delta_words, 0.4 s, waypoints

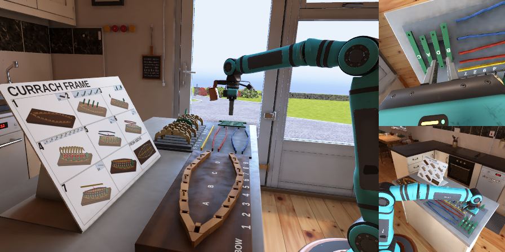R 219 226 1273, 0 100 -1, -21 -1 -98, 22. Camera 309, 1 23 97, 100 -3 0

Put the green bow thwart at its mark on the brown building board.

R right 17 down 35 away 38 tipaway 0
